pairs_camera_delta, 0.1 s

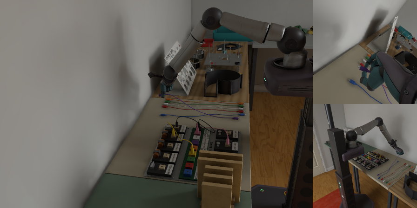R 35 -44 1755, -12 87 49, -1 -49 87, 3, tips 18 34 106, 18 58 108, 6 45 65, -10 42 58, -22 41 53. Base. Camera 885, -6 -89 -46

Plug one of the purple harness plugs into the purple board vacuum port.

position x=+29 y=-11 z=-81 rotation rx=+1.7 ry=-8.4 rz=-15.6 grip=-3 thumb thumb_x=+0 thumb_y=+4 thumb_z=-2 index index_x=+1 index_y=-5 index_z=-2 middle middle_x=+0 middle_y=+0 middle_z=+0 ring ring_x=+0 ring_y=+1 ring_z=-2 little little_x=+0 little_y=+1 little_z=-1 | base forward=+0 left=+0 turn_left=+0.0
